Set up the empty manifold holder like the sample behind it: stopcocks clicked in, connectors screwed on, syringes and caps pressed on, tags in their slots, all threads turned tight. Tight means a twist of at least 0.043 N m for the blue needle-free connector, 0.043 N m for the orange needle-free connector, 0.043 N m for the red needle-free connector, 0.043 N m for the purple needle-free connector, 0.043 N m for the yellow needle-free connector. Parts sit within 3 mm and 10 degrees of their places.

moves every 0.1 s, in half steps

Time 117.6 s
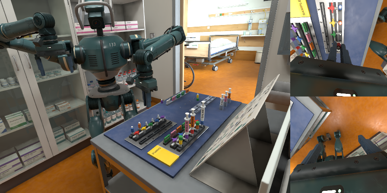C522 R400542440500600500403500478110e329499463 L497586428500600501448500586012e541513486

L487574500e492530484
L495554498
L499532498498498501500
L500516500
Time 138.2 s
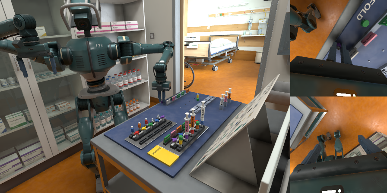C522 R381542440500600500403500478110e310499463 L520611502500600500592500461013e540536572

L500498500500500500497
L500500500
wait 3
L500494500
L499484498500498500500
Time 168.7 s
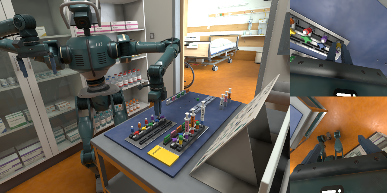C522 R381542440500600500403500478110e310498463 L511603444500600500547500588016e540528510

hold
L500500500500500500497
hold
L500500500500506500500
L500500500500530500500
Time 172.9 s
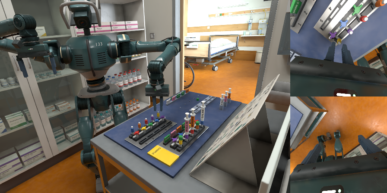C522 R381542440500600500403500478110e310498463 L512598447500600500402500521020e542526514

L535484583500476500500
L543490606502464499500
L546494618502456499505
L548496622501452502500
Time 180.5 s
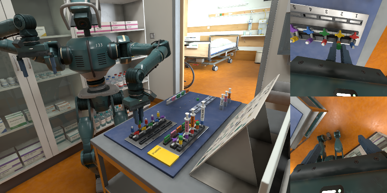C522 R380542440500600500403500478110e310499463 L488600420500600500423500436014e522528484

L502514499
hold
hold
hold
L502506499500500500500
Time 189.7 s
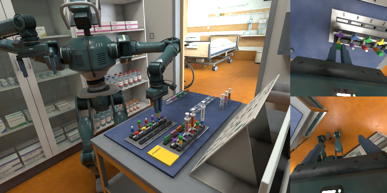C522 R381542440500600500403500478110e310498463 L511600444500600500428500431014e540528511

L500522500
L500532500
L500540500
hold
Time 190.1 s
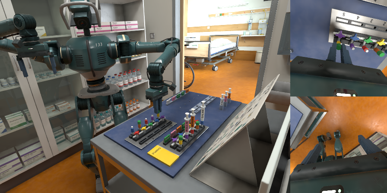C522 R380542440500600499403500477110e310498463 L511600444500600499428500431014e540528510

hold
L503528501e498502496
L503518501
L502516499
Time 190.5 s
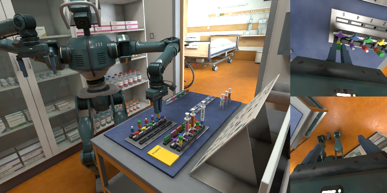C522 R380542440500600500403500478110e310498463 L511600444500600500428500431014e540527510

hold
hold
L502506499
L500498500
L500496500
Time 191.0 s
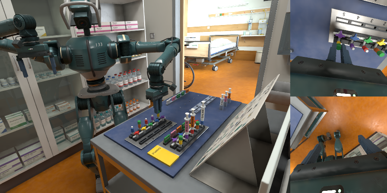C522 R381542440500600500403500478110e310498463 L511600444500600500428500431014e540527510

L500496500500500500500
hold
hold
L500496500500500500510
L500498500500500500508
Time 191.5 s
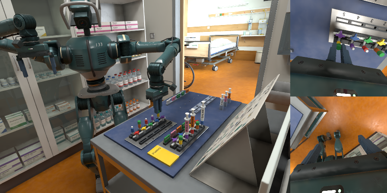C522 R381542440500600500403500478110e310498463 L511600444500600500428500431014e540527510

L500498500
hold
hold
L500496500
L501488502
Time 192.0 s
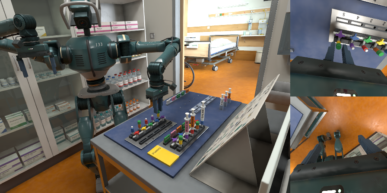C522 R381542440500600500403500478110e310498463 L511599444500600500428500431022e540527510

L504478507500496500500
L507472517500488500500
L513474538500474500500
L522482559500460500500
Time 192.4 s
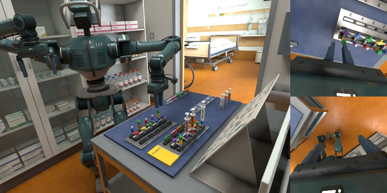C522 R381542440500600500403500478110e310498463 L513594450500600500438500422022e542525515

L529490577500440500500
L535494588500424500496
L537498591502414499500
L534500591502410499500
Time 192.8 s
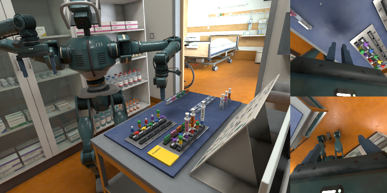C522 R381542440500600500403500478110e310498463 L520593468500600500489500401018e546527535

L533504589500410500500
L532506587501412502500
L531510581501422502500
L528516574500432500500e481518585
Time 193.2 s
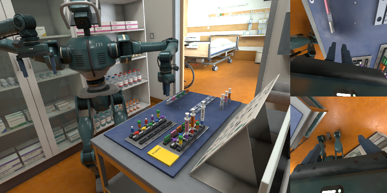C522 R381542440500600500403500478110e310498463 L527594486499600500548500412018e545531556

L524524562502444499500e481518571
L519530549502458499500e484514551
L513532529500472500500e489508531
L506532515500482500500
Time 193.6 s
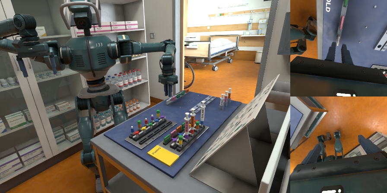C522 R381542440500600500403500478110e310498463 L530600495500600500571500429018e542534568

L503522505
L501512502500496500500
L500506500
hold
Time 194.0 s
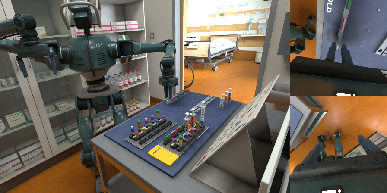C522 R381542440500600500403500478110e310498463 L530603496500600500573500432018e542534568

hold
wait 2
L500510500
L500520500
L500526500
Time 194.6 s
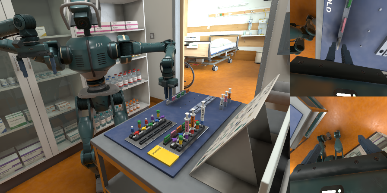C522 R381542440500600500403500478110e310498463 L530604496500600500573500432018e542533568

L500526500
L498522501
L500516500
L500508500
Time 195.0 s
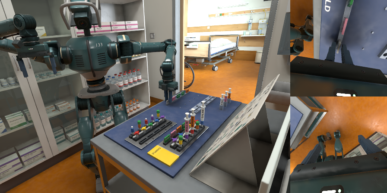C522 R381542440500600500403500478110e310498463 L530610496500600500573500432018e542533566

hold
hold
L500500500500500500482
hold
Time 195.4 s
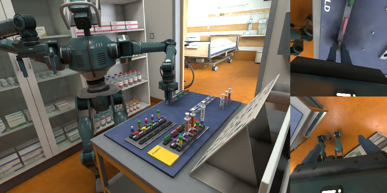C522 R381542440500600500403500478110e310498463 L530610496500600500573500431009e542533566

hold
hold
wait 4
L500494500
L500486500
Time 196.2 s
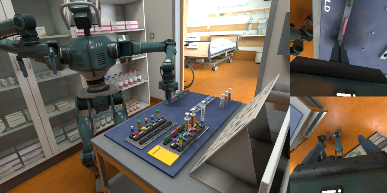C522 R381542440500600500403500478110e310498463 L530609496500600500573500432004e542533566

L499470498500496500500
L497456495500490500500
L491442478500474500500
L482434457500456500500
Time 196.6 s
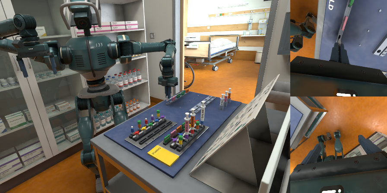C522 R381542440500600500403500478110e310498463 L529601494500600500579500439004e542533566

L471440427503436501500
L462452407502420499500
L458468398500410500500
L457478396497404499500e503470381
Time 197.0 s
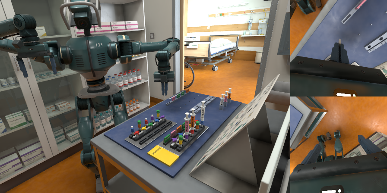C522 R381542440500600500403500478110e310498463 L523591478500600501598500480004e547529546

L458486400500402500500e495466387
L460490403500402500500
L462494407499402498500
L462498407497402499500
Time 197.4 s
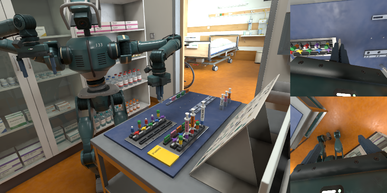C522 R381542440500600500403500478110e310498463 L514588454500600501582499557004e544523522

L461502410497404499500
L461502410498404501500
L462504407500402500500
L461506405500402500500e446496411
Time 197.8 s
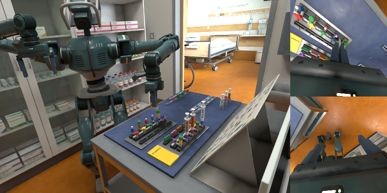C522 R381542440500600500403500478110e310498463 L506589435500600501525499597004e536523502

L458510400499404498500e435494412
L458514400497408499500
L461522405499418498500
L464528415500430500500
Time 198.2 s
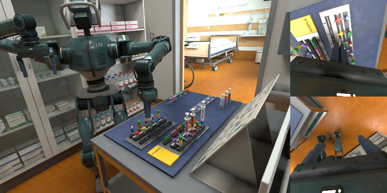C522 R381542440500600500403500478110e310498463 L497592414500600501460499592004e521523483

L470536430497444499500
L478542446497454499500
L489542465500468500500
L495538482500480500500
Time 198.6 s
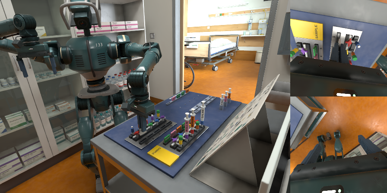C522 R381542440500600500403500478110e310498463 L492600402500600501432499573004e507530474

L499526494
L502514499499496498500
hold
L500502500500500500500
